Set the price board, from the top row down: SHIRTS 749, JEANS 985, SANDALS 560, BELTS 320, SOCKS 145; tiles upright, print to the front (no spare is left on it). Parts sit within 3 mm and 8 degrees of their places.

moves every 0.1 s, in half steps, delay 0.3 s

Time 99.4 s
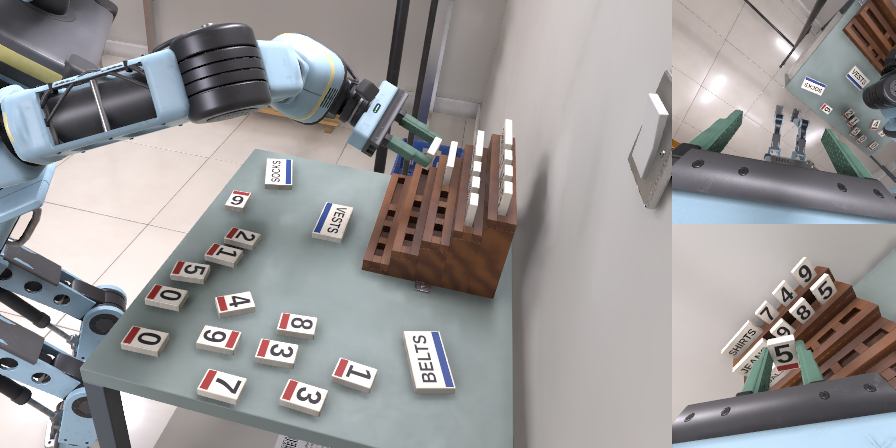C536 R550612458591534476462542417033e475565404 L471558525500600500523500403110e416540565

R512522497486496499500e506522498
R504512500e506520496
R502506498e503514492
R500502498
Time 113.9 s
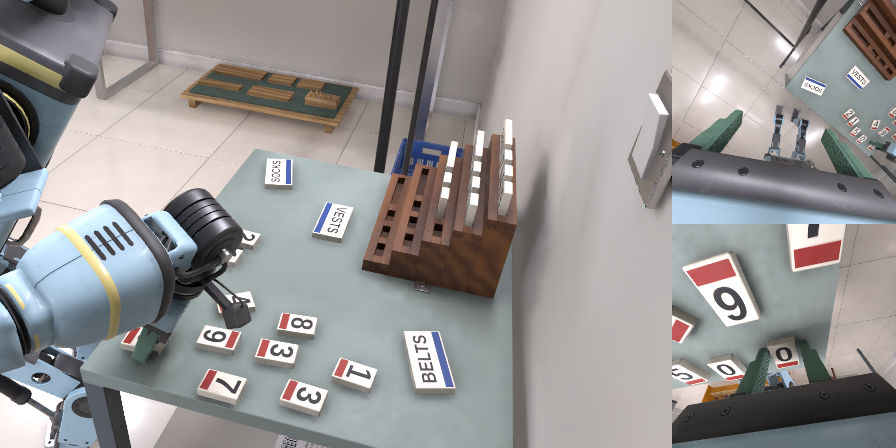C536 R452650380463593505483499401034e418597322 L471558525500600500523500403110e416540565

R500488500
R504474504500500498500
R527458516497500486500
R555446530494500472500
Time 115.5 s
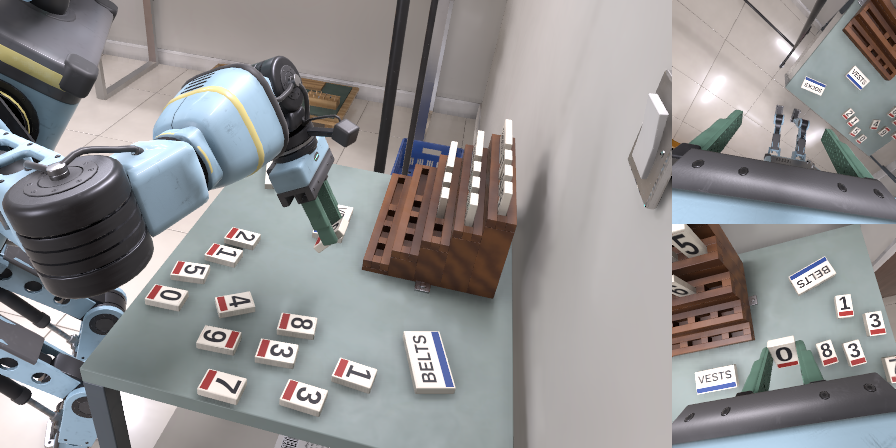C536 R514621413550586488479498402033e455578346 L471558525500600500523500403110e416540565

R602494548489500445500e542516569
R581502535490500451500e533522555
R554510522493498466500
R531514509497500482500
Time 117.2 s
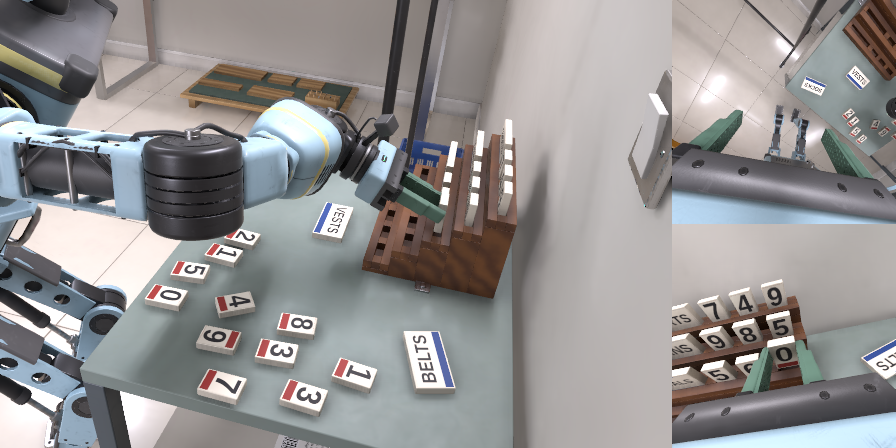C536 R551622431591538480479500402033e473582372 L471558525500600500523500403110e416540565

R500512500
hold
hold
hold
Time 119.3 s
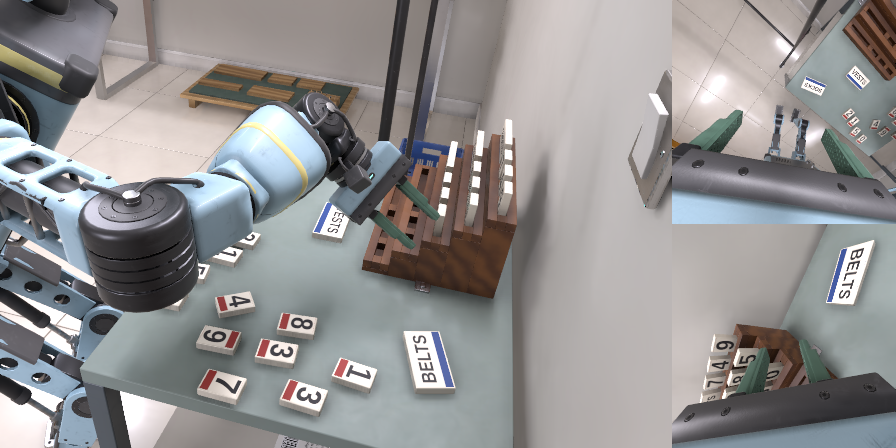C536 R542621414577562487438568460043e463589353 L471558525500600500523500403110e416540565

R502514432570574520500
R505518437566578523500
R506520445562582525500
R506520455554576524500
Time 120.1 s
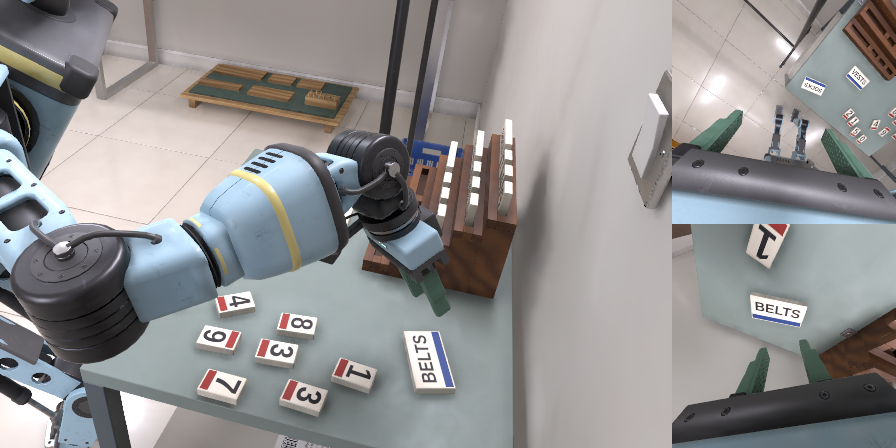C536 R543629385544590501469514594043e455595343 L471558525500600500523500403110e416540565

R500510498e498498498
R500504498500500500500e498498498
hold
hold
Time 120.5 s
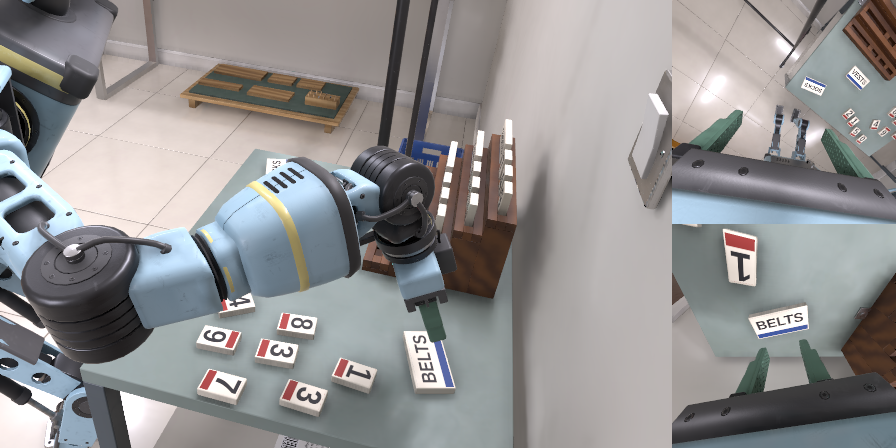C536 R544633382538593503491500600043e456595344 L471558525500600500523500403110e416540565

hold
hold
R500504500500500500540
R500510500500500500540
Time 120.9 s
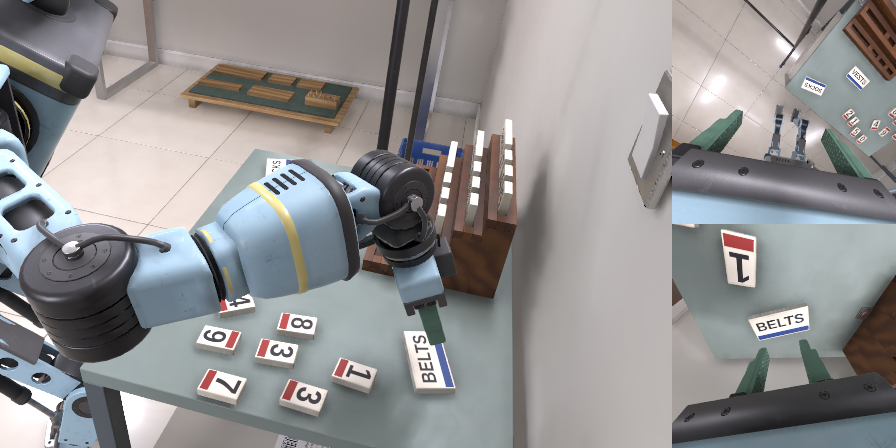C536 R544633382538593503491500600043e455594344 L471558525500600500523500403110e416540565

R502518498500500498540
R502522498500500498540
R500528498498500500532
R500532498
R500538500
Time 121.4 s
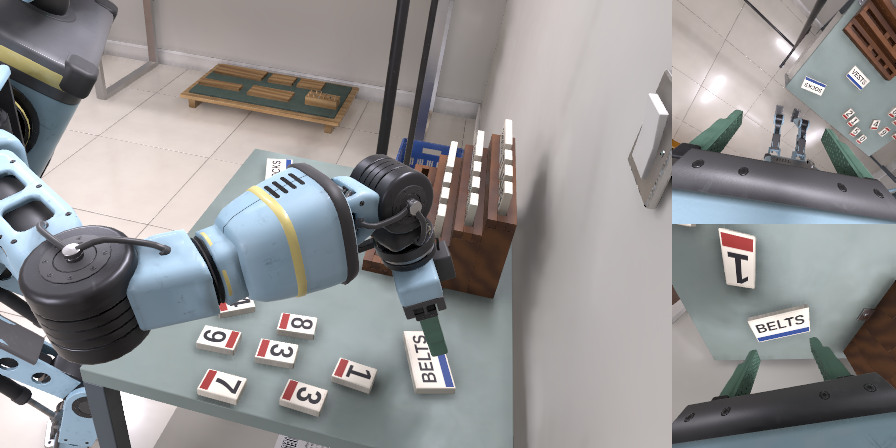C536 R544635382538592503491500600077e455595343 L471558525500600500523500403110e416540565

R500540500
R500536500
R500534498
R500526500
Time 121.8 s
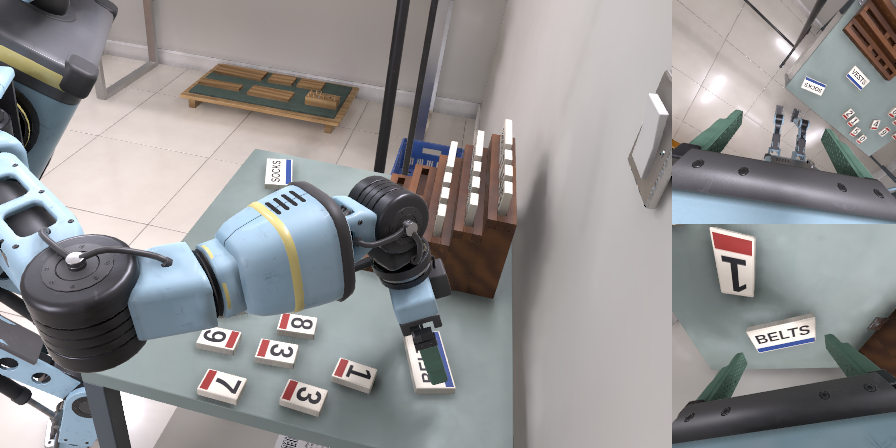C536 R544642382538592503491501600109e455598343 L471558525500600500523500403110e416540565

R500518500
hold
hold
hold
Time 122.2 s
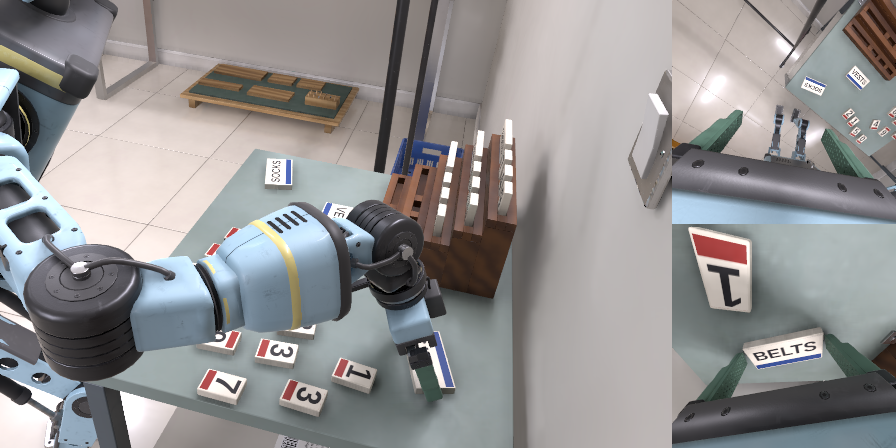C536 R544650382538592503491501600109e455600343 L471558525500600500523500403110e416540565

R500504500500500500460
R500504500500500500460
R500504500498500500460
R500504500498500500490
R500498500500500500490
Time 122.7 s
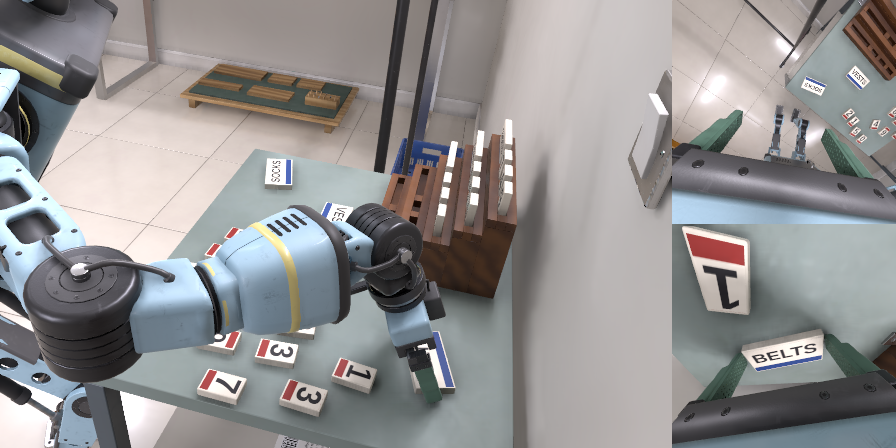C536 R544650381539592503491500600103e454600343 L471558525500600500523500403110e416540565

R500486500500500502490
R500460502498498500500
R500430506498494498500
R497410518492486495500
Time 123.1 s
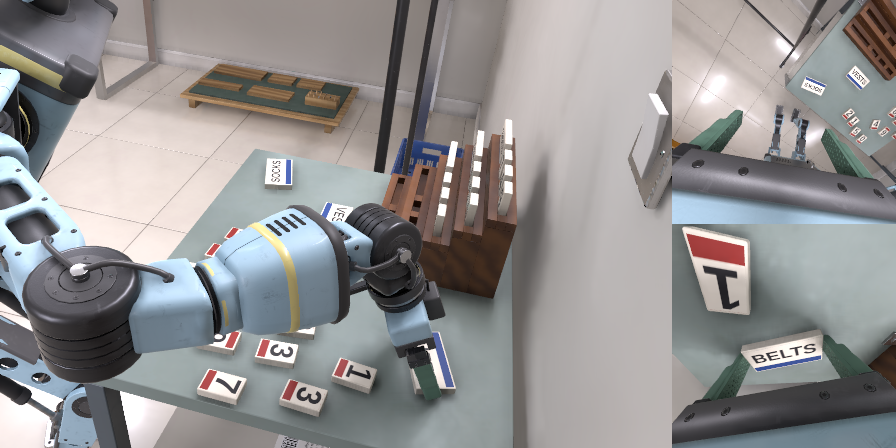C536 R544650381539592503491500600099e454600343 L471558525500600500523500403110e416540565

R495398537483470491500e507462507
R494398555473454486500
R494408569462442481500
R493426581456436480500
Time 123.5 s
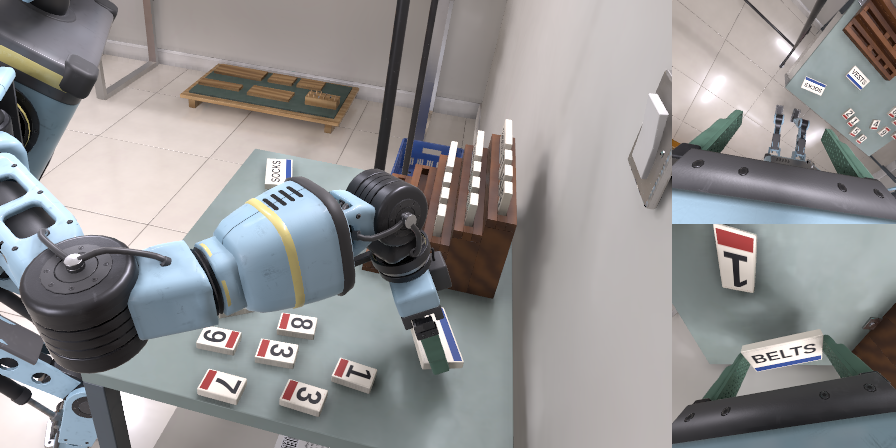C536 R544636383540592502485504599099e455597343 L471558525500600500523500403110e416540565

R495436591452434480500
R496448597448436482500e532470548
R496460603449440484500e535468553
R499468608447442484500e537466565
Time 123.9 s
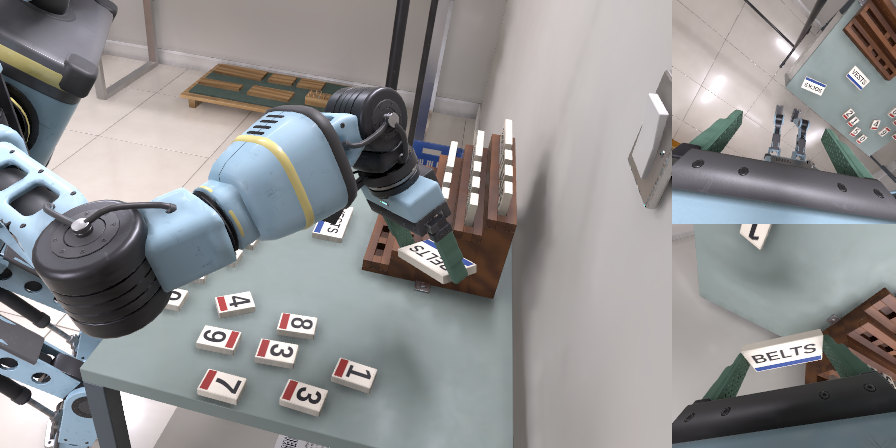C536 R543615400553585497445537575099e461588350 L471558525500600500523500403110e416540565

R501476610445444485500
R503484612443448485500
R503490614441450487500
R505500614437450487500e528470596
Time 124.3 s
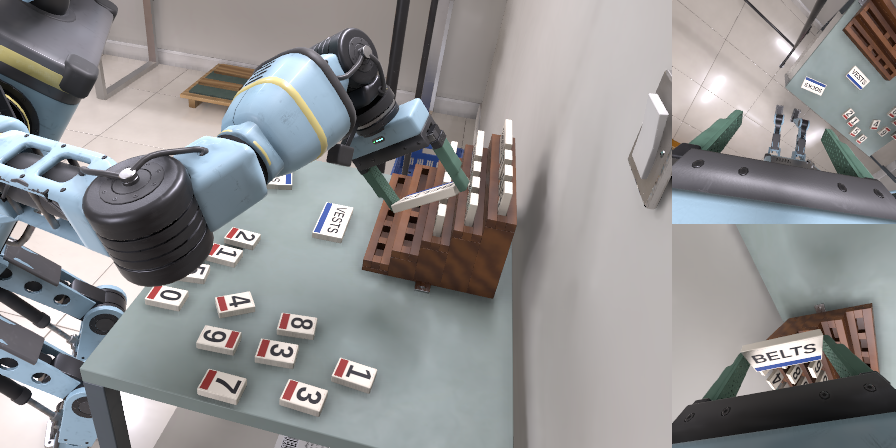C536 R542607420564576492428563529099e467582360 L471558525500600500523500403110e416540565

R505508614435452487500
R507516610431454490500
R511526603427456490500
R514538597425458490500
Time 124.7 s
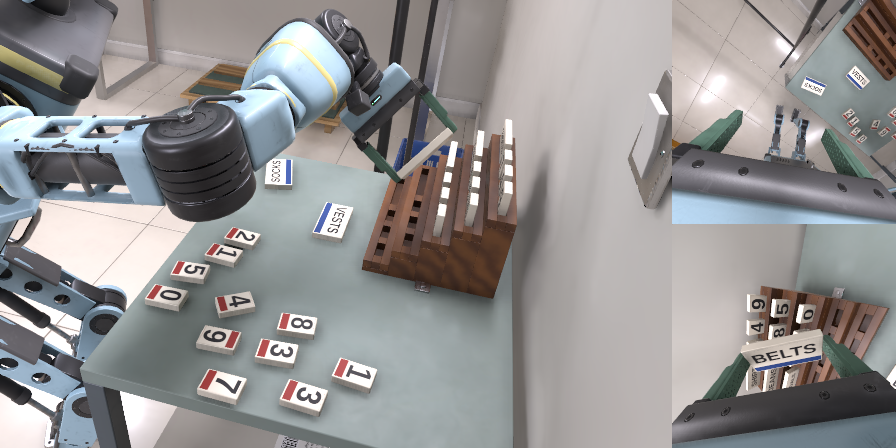C536 R543604445576564487436570469099e475576379 L471558525500600500523500403110e416540565

R515550587423462492500e499506608
R520558571427466494500e496516597
R524564550443474495500e496528577
R522560526464486497500
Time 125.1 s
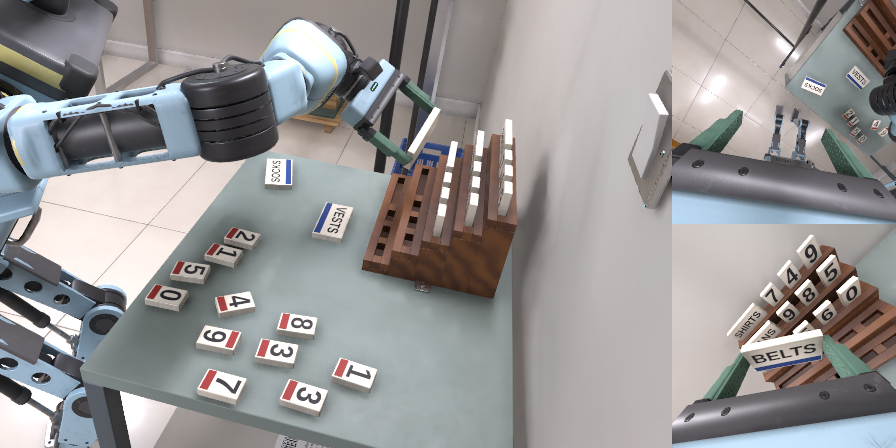C536 R545610469585549482459541419099e478575403 L471558525500600500523500403110e416540565

R517546509484494499500
R510528499496498500500
R504512498
R500506500
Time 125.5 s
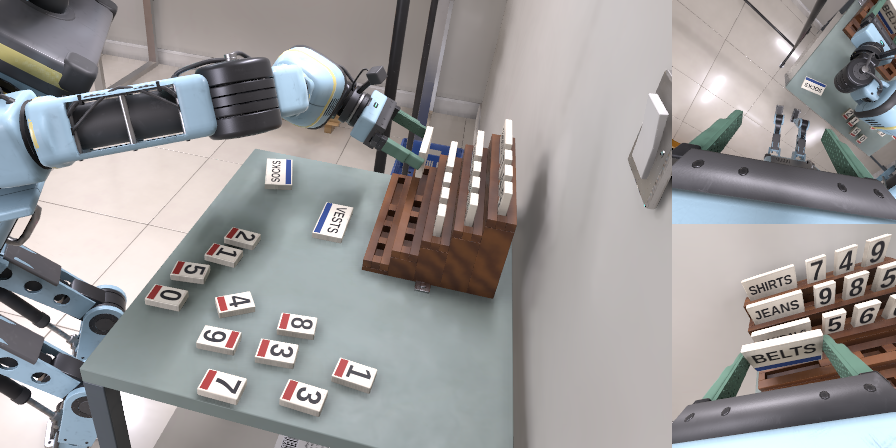C536 R550623481590537480477502403099e477580421 L471558525500600500523500403110e416539566

hold
hold
hold
R500504498
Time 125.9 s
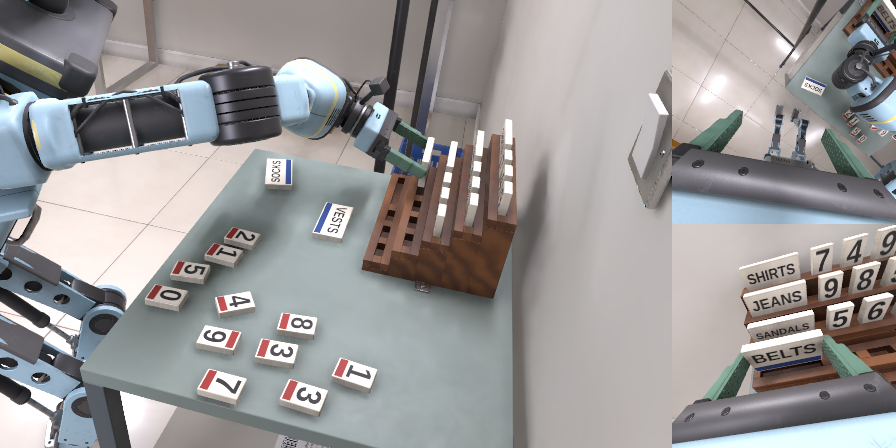C536 R551627481591537480478500402099e477582422 L471558525500600500523500403110e416539566

R498508498
R498514500
R500516500
R500520500
R500520500
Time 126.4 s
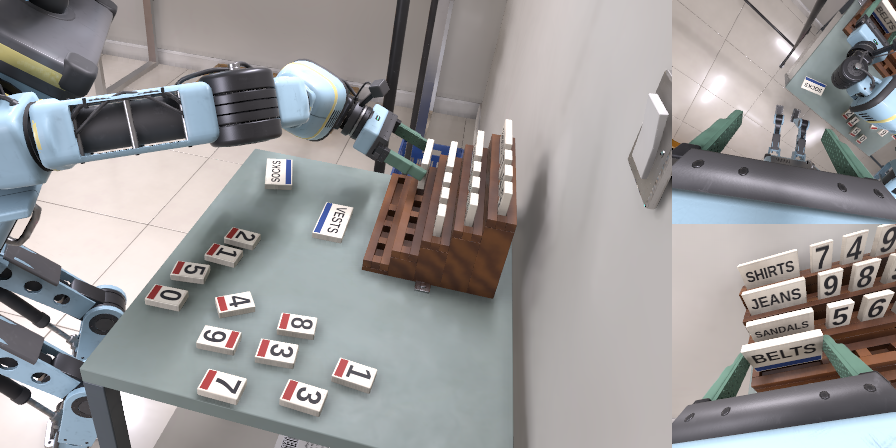C536 R551628481591537480478500402099e477583422 L471558525500600500523500403110e416539566

R500518500
R500512500
hold
hold
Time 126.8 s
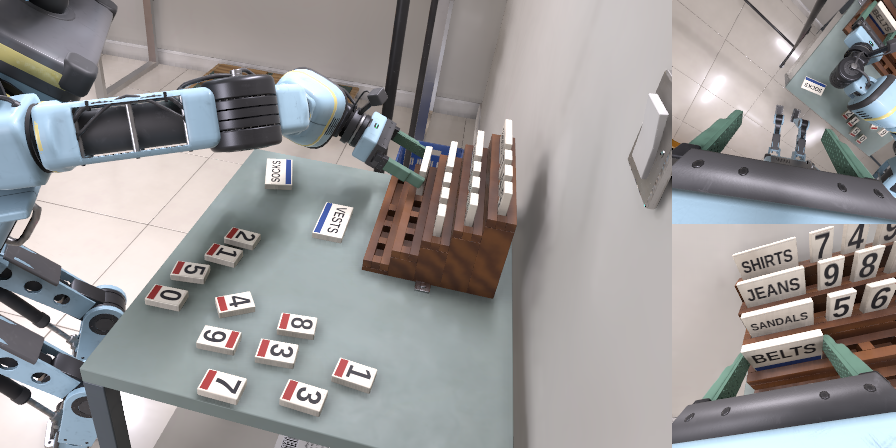C536 R551632481591537480478500402099e477585422 L471558525500600500523500403110e416539566

hold
R500500500500500500510
hold
hold
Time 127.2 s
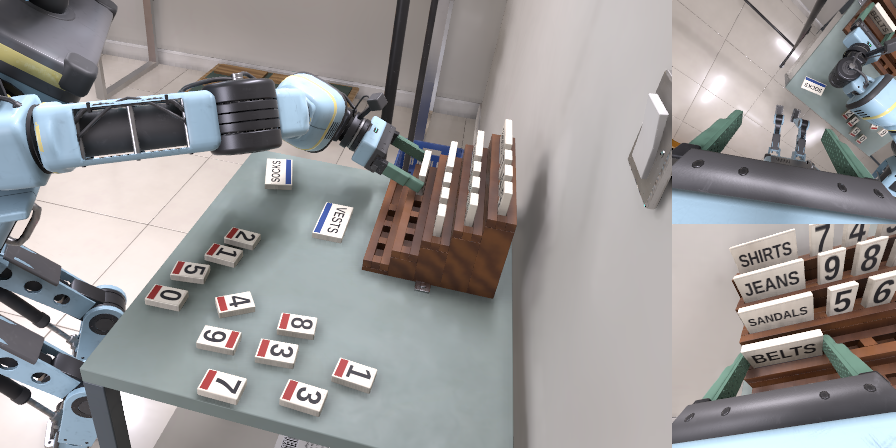C536 R551634481591537480478500402099e477586423 L471558525500600500523500403110e416539566

hold
R494498500
R484492503
R470482496500500506500
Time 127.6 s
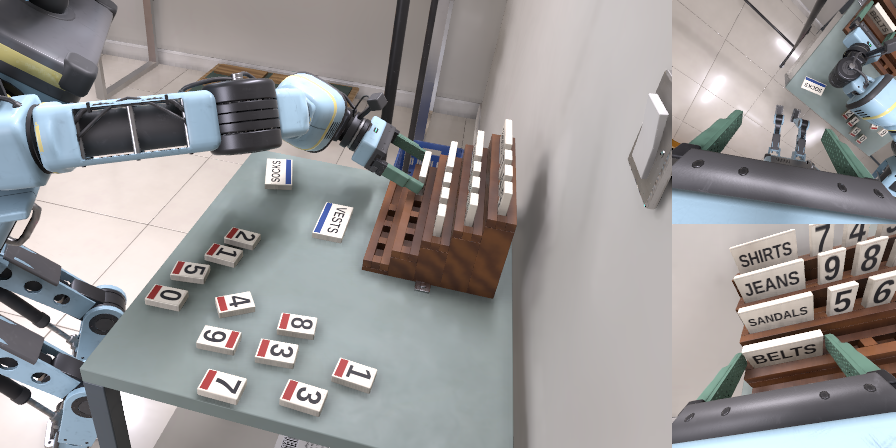C536 R551634481591537480478500402109e477586423 L471558525500600500523500403110e416539566

R454476480501500514500
R446476450504500528500e504452431
R443480420508502544500
R441484398508500551500
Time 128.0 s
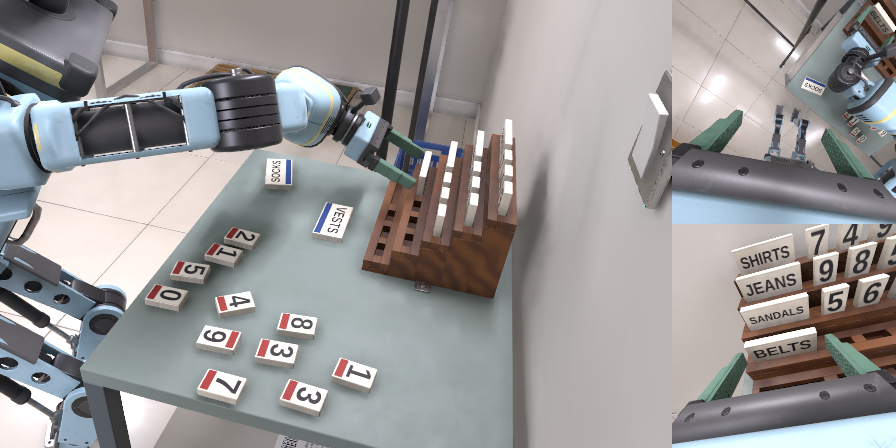C536 R546631480589540480478500402109e477584421 L471558525500600500523500403110e416539566

R443490390508500551500
R445494388508500548500
R444496386508500546500e472492380
R446498386506500544500e465496389
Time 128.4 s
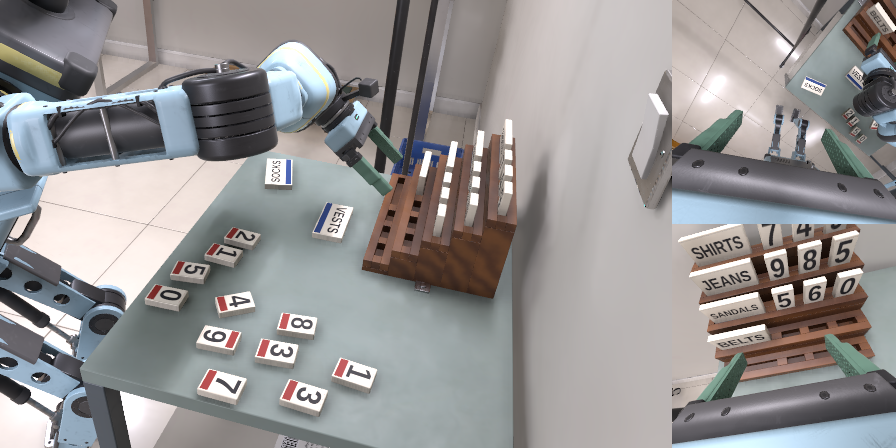C536 R534627462572567483479498402109e478575400 L471558525500600500523500403110e416539566

R446498384506498544500e459504393
R446500384508498544500e453510397
R448502384508500544500
R448502382508500544500
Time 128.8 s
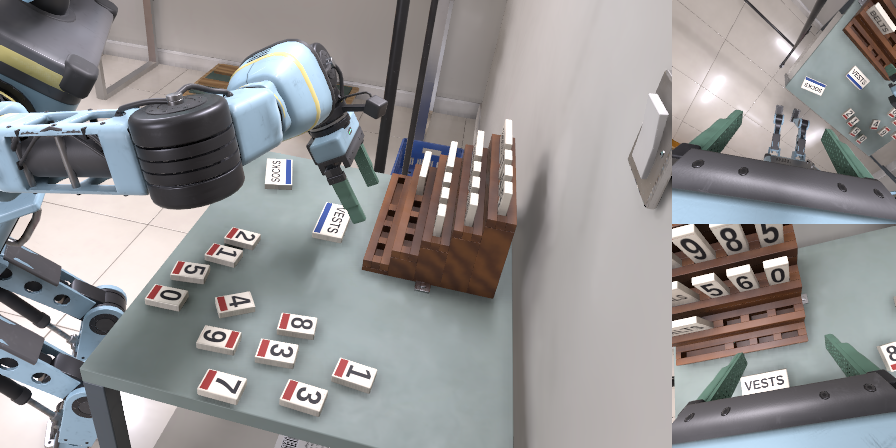C536 R522626437546588487480496402109e472573374 L471558525500600500523500403110e416540565

R448506382508498546500
R448508382510498547500
R450510384510498551500
R455514393510498553500e467520465
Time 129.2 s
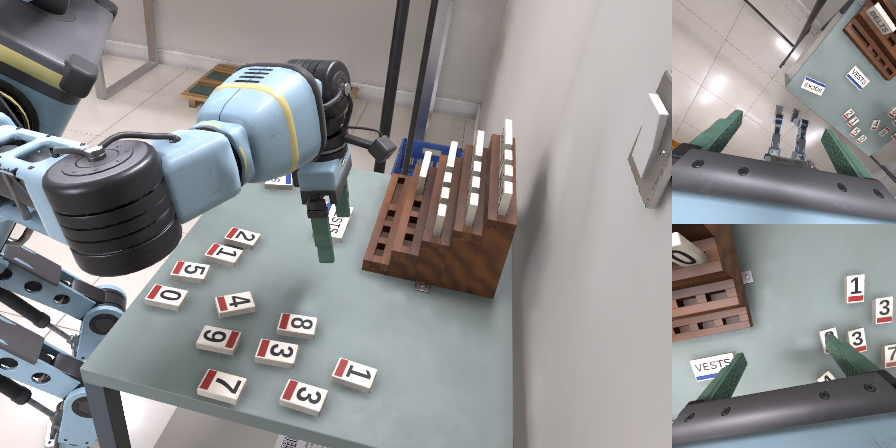C536 R510626411516598492483495402109e460577352 L471558525500600500523500403110e416540565

R462518409510498551500e480516480
R472520432509498539500e493516491
R485522461504498524500e500510498
R493516483501500512500
